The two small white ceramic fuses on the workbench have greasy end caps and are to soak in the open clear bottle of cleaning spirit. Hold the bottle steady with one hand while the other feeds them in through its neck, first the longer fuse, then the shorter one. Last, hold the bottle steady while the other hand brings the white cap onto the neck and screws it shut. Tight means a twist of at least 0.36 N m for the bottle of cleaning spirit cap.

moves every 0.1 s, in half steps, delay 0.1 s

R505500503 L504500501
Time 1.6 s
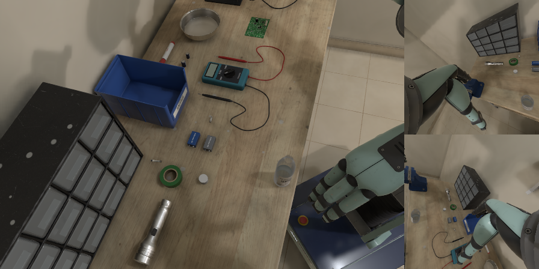C561 R522594380500600501409500459096t515488623i521606624m504606625r487607622e586585453 L538614284500600500591501542096t515512623i521394624m504394625r487393622e602578224

R505504503 L502502502
R502514502e489498488 L502514502e491528498
R502530502e491514486 L502530502e492544500
R505544503e491528488 L502544502e492558500
R505552503e490534490 L502550502e491560498
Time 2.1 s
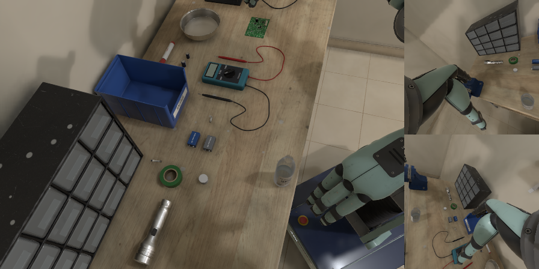C561 R522599379500600501409500459096t515488623i521606624m504606625r487607622e585588453 L538619284500600500591500542096t515512623i521394624m504394625r487393622e602582224

R503550503e490532490 L503548503e491558498
R503546503e492530490 L505546503e491558498
R505542503e491526488 L504542501e491556498
R504540501e491524488 L504540501e491554498
R504540501e491524488 L502540502e492552500
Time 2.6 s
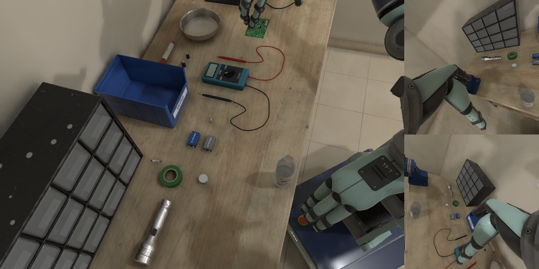C561 R522612380500600501409500459096t515488623i521606624m504606625r487607622e585601454 L538632284500600500591500543096t515512623i521394624m504394625r487393622e602594224

R503540503e493524487 L502538502e492552500
R503536503e493522487 L502536502e494550499
R505528503e495516485 L502528502e494548501
R504514501e495502485 L502514502e494534501
R504504501
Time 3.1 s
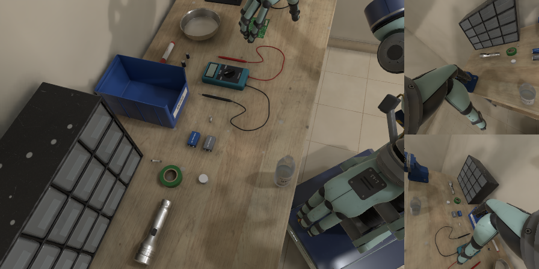C561 R522622380500600501409500459096t515488623i521606624m504606625r487607622e585611453 L538641284500600500591500542096t515512623i521394624m504394625r487393622e602605224

hold
hold
hold
hold
Rm500497500
Ri498500500m500480498r500487501
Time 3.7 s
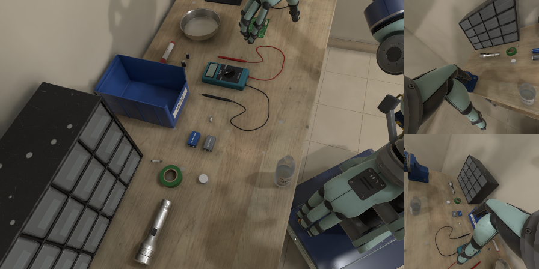C561 R522622379500600501409500459096t515488623i521606624m504606625r487607622e586612453 L538641284500600500591500542096t515512623i521394624m504394625r487393622e602606224

Ri496500500m501453483r500460494
Ri495500500m502443459r502439468
Ri496500500m502459454r503448451
Rm501483466r503474452
hold
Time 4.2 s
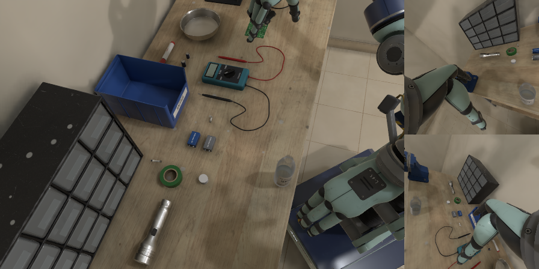C561 R522622380500600501409500459072t515488623i516605624m506545583r490542584e586612453 L538641284500600500591500542096t515512623i521394624m504394625r487393622e602606224

Rm500500495r500500490
Rr500500497
hold
Li501500500r500513502
Li502500500m501500500r500540494
Lm502500500r502562468
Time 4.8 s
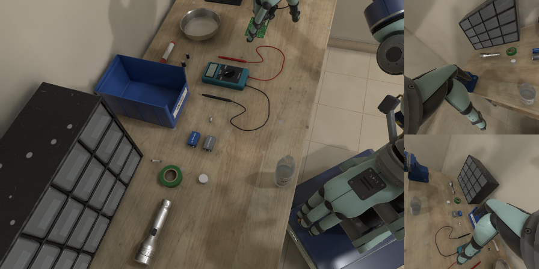C561 R522622379500600501409500459072t515488623i515605624m506544574r490540566e586612453 L538641284500600500591500542096t515512623i522395624m504394625r487400623e602606224

Li502500500r503553450
Lr503526453
Lr501505473
Lr500500491
Rt500501500i500495501 Lt500499500i500503501m500501500r500500496
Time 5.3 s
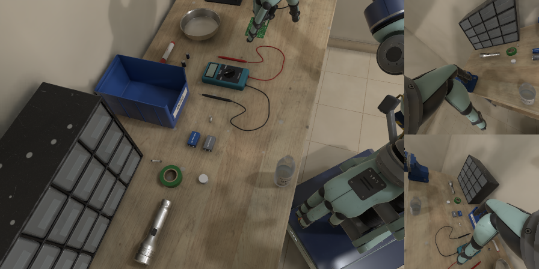C561 R522622379500600501409500459072t515488623i515605624m506544574r490540566e586612453 L538641284500600500591500542096t515512623i524395624m506394625r490460568e602606224

R500502498500498502500t500504501i500491501 L503500503502500502500t500496501i500507501m500504500
R496506491500494502500t500507501i500489501 L503504505509500504500t500493501i500510501m500508500
R485516479503490503500t500509501i500489499 L504510507516500507500t500491501i500511500m500510500
R476526464503486503500t500511501i500489494 L502516510521500510500t500490501i500510500m500511500
R470534457503484503500t500510499i500489489 L501520514523500511500t500489500i500504500m500511500
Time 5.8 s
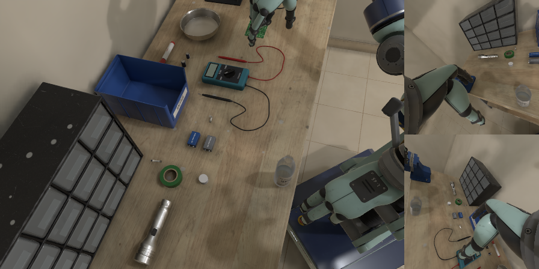C561 R519624376498600502411499454056t515496624i516591625m506544574r490540566e584611452 L538643285496600508591500542084t515504624i524407625m506403625r490460566e603608222

R468534456503484505500t500510494i500490485 L499522515525500511500t500496500i500504500m500505500
R468534458503484505500t500511486i501491488 L501522516525500511500t500496500m500505500
R468534458503486505500t500511484i501491493 L501520516525500511500i500501500m500501500
R468532458501486506500t500509487i501490498 L501520514525500513500t500490500i500503500m500505500r500500499
R468532456501484506500t501509494i501490500 L501522514525500513500t500499500i500501500m500501500r500500501
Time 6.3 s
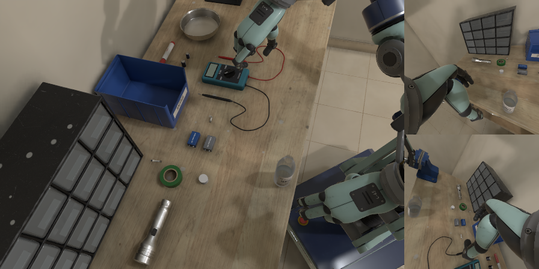C561 R510633364494600506419498442030t516514610i516574608m506544574r490540566e578606447 L537648290486595529591500542069t515496625i524412625m506412625r490460566e604617215

R468534456503484505500t501509498i500495500 L501522516525500511500t500498500i500502500m500502500r500500501
R468534456503484505500t502511500i501496500 L500522516525502511500t500503500i500499500m501499500r500500501
R468532458501484506500t500501499i500498499 L499522515523500511500t500501500e505548476
R468532458501484506500t499495500i500499500 L501524514523500511500m500499500e506546480
R468532458503484505500t499497500i500499500 L501524514525500511500
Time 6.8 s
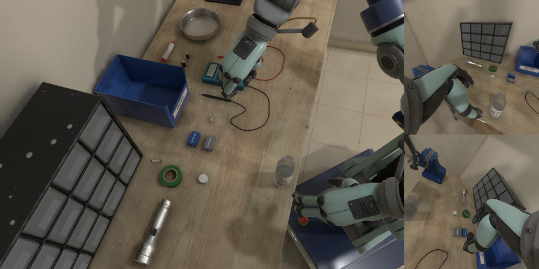C561 R500642352488599507429497430016t517524607i517566608m506544574r490540566e569601439 L536654294477584549591501542065t515493625i524413625m507413625r490460567e606627209

R468534458503484505500t500503500 L501524514525500511500
R468532456501484506500t501505500 L499524515525500511500
R468532456501484506500t501505500 L497524515525500511500
R466532458503484505500t500502499i500498499 L499524515525500511500
R466534458503484505500t501506498i501493497m500500498r500500498 L499524515525500513500
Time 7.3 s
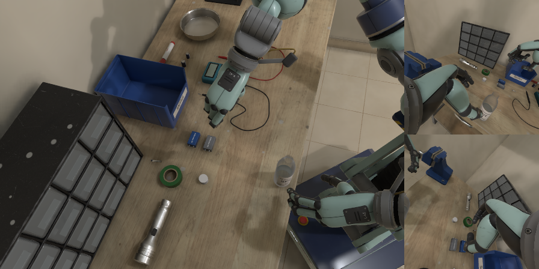C561 R490652340483598508440497420014t517526607i518566608m506544574r490540566e560599428 L534660298469568566591500542066t515493625i524412625m506413625r490460567e607640205

R467536460503486505500t500501500i500499500m500499500r499500500 L499526515525500513500
R466538465503486505500t500501500i500499500m500500501r499500500 L499526515523500511500
R461540472503484505500i499503502r500500501 L499526515523500511500
R460542478501484506500 L499526513525500511500
R458544487501484504500 L497528513525500511500e515572501
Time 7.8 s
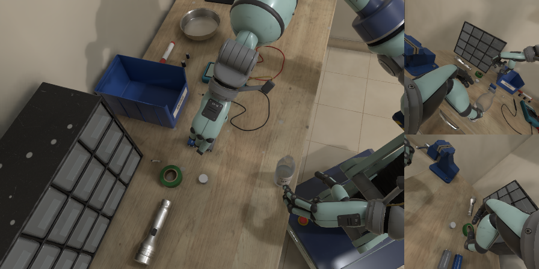C561 R479662330478597510453498412010t517528606i518564608m506544574r490540566e549600417 L533667302463549579591500542066t515493625i524412625m506413625r490460567e609657203

R459544493503484505500i500501500 L497526513525500511500
R463542500503488505500 L497524513521500510500
R470532505501492504500 L499518513514500507500
R481522506 L502512508
R489512506 L501506506502500502500
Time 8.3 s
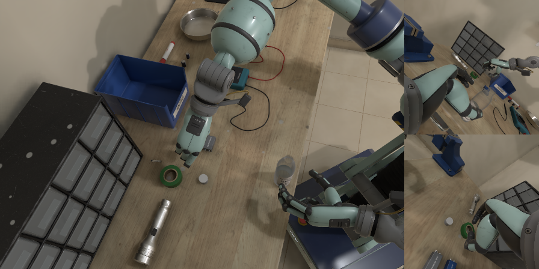C561 R469673329474596509463498407011t517528606i518565608m506544575r490540566e541609413 L532672305460531586591500542066t515493625i524412625m506413625r490460567e612674204

R497504505 L501502504
hold
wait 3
R507498503 L505498503
hold
R507496503 L505498503
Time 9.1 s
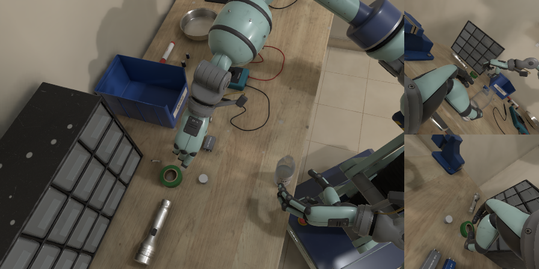C561 R468674329474596508462498407011t517528606i518565608m506544575r490540566e540610413 L532673305460531586591500542066t515493625i524412625m506413625r490460567e612676205

hold
hold
hold
R493502504502498500500
R481504506
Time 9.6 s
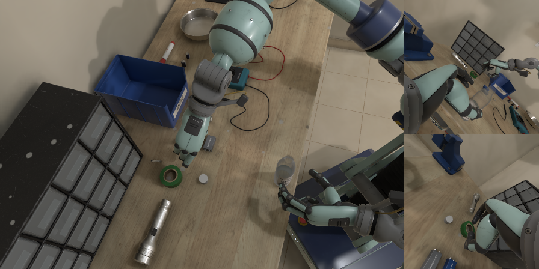C561 R468674329474596509463498407011t517528606i518565608m506544575r490540566e540610413 L532673305460531586591500542066t515493625i524412625m506413625r490460567e612676205

R461510511
R444514514
R436518518
R434520519
R436522516
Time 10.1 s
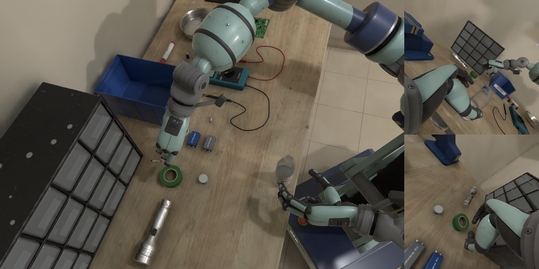C561 R454677332475596509463499407011t517528606i518565608m506544575r490540566e535616410 L532673305460531586591500542066t515493625i524412625m506413625r490460567e612676205

R439526513
R445536510e463548434
R454546506e471530424
R471546500e477516423
R485536497e483514430
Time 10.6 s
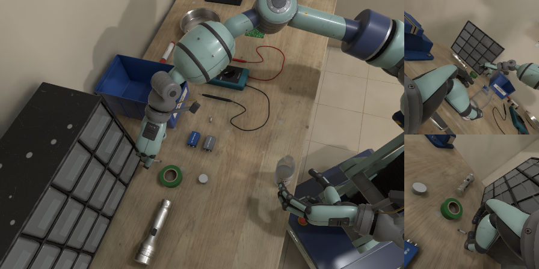C561 R439688335475596509464499407011t517528606i518565608m506544575r490540566e528625400 L532673305460531586591500542066t515493625i524412625m506413625r490460567e612676205

R496524499e488516447
R502514500500502502500e487520460
R504506501
hold
hold
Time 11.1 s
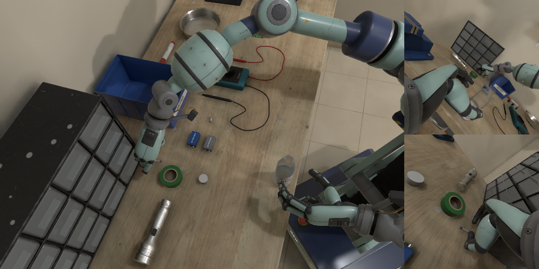C561 R437693334474596509463499407011t517528606i518565608m506544575r490540566e527623393 L532673305460531586591500542066t515493625i524412625m506413625r490460567e612676205

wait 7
R506500501 L502502502
R506502501 L502504502
R505504503e489530476 L502504502e500502498
R505504503e490532475 L503504503e498504498
R505504503e490532475 L503506503
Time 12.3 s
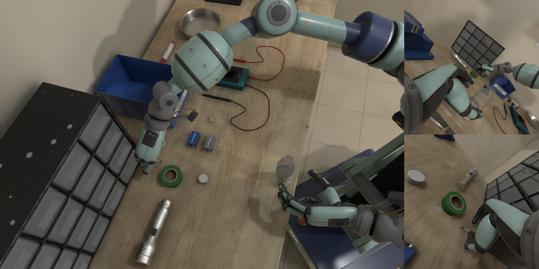C561 R437694334474596509463499407011t517528606i518565608m506544575r490540566e527624393 L532674305460531586591500542066t515493625i524412625m506413625r490460567e613676205

R506498501e489522476 L502496502e502498500
Le502492500
hold
R505500503
hold
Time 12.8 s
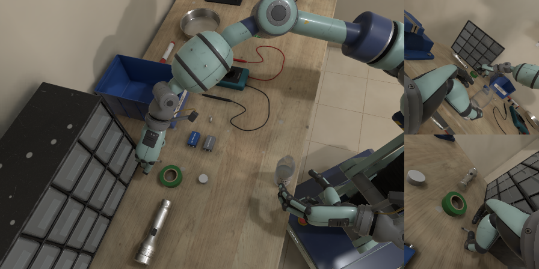C561 R437694334474596509463499407011t517528606i518565608m506544575r490540566e527624393 L532674305460531586591500542066t515493625i524412625m506413625r490460567e613676205

R505496503500500502500
R507498505501500506500
R511498506504498507500 L502498502
R511496506504498507500e492520493
R509498504502498508500
R507504505501500504500
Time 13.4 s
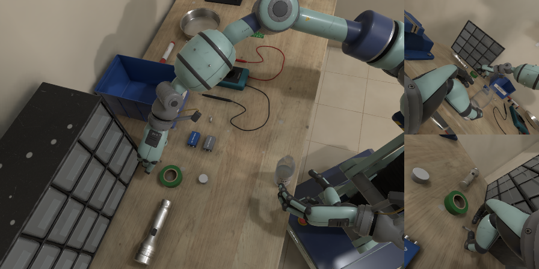C561 R438694335470595510464499407011t517528606i518565608m506544575r490540566e528622395 L532674305460531586591500542066t515493625i524412625m506413625r490460567e613676205

R506508501
R504508499
R504508501
R505508503
R507510503
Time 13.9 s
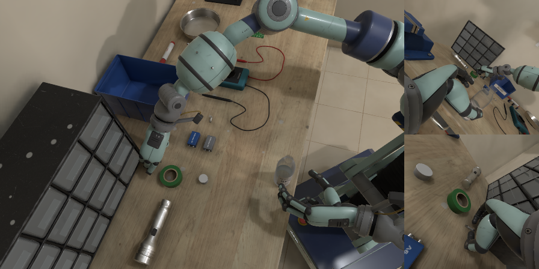C561 R438696335468594511464498407011t517528606i518565608m506544575r490540566e528624396 L532674305460531586591500542066t515493625i524412625m506413625r490460567e613676205

R506510501
R504510501
R506496501
R507496503t501500501
hold
